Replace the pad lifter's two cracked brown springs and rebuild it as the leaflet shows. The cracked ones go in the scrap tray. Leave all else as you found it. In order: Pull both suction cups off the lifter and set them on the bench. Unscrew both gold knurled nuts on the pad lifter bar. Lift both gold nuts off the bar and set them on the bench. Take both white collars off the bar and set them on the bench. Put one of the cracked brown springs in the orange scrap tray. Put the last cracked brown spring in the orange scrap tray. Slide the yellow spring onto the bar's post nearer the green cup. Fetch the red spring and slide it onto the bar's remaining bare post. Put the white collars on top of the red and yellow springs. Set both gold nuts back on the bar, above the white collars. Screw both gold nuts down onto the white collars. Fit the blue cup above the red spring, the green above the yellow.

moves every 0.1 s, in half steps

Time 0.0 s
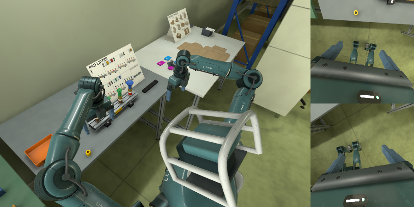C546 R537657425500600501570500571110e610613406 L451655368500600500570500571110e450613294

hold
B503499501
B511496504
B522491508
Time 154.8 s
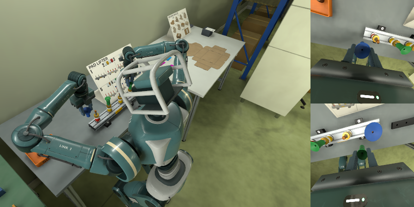C546 R471681469500600500556500583027e544624490 L421682408500600500557500582040e401638337

R420444469 L526442569
R427464473 L525460561
R443482479 L519482547
R467502489 L510500530
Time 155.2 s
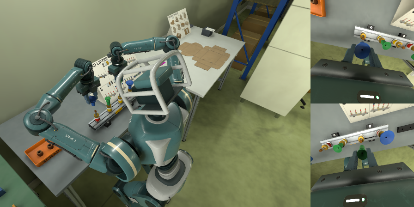C546 R455673463500600500556500583026e529617484 L426673422500600500557500582040e405633350

R488512496 L502510510
R500510500 L500510500
hold
hold
hold
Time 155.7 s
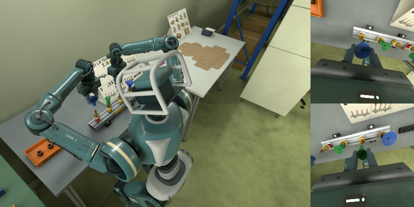C546 R455674463499600500556500583026e528617483 L426675423500600501557500582040e405634351

R500522502 L500522500e498504498
R500544502 L498544498e494512497
R500552502 L498550500
R500546502 L500546500
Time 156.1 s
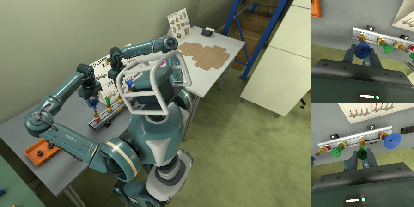C546 R455682463500600500556500583026e527619485 L426682422500600501557500582040e404636351

R500536500 L502536500
R500526500 L500524500
R500512500500500500508 L500512498500500500508
R500504500500500500508 L500504500500500500508
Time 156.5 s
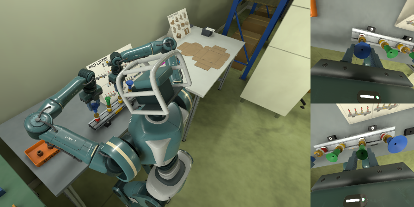C546 R455687463500600500556500583029e526621486 L426688422500600501557500582043e403639351

R500500500500500500508 L500500500500500500508
R500500500500500500508 L500500500500500500508
hold
R500500500500500500508 L500500500500500500508
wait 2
R500508500500500500490 L498508502500500500490
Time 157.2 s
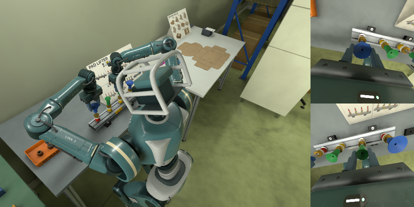C546 R455688463500600500556500583032e526621486 L426688422500600501557500582047e403639351

R498518502 L498518502
R498524502e493514507 L498524502
R498526502 L500524500
R500524502 L500522500
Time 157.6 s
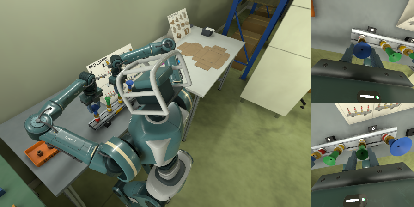C546 R454691464500600500556500583032e525623487 L426692422499600501557500582046e402641351

R500526502 L500524500
R500526502 L500526500
hold
hold
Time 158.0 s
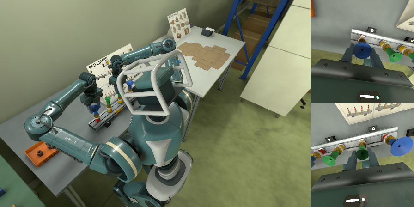C546 R455692463499600501556500583032e525623487 L426692422499600501556499583046e402641351

R500512502 L500510502
R500500500 L500498500
R500496500 L500496500
hold
hold
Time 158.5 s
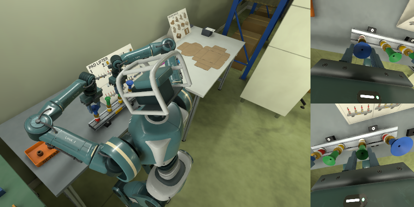C546 R455692463499600501556500583032e525623487 L426692422499600501557500583046e402641351

R500496500500500500520 L500496500498500500521
hold
hold
hold
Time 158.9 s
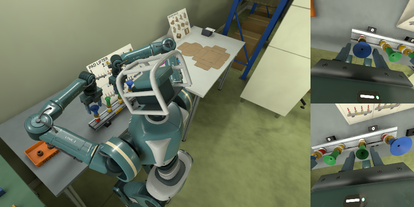C546 R455691463499600501556500583045e525623487 L426691422500600500556500583065e402641351

hold
hold
R500488500 L500488500
R500466500 L500466500
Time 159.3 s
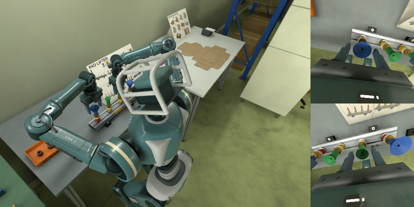C546 R455690463499600501556500583052e525622487 L426691422500600500557500582067e403640351

R511442496500500500528 L509440493502500500512
R530422486 L526420478e513456484
R548414477 L540414464e515450478
R557418470 L547418457e515454478
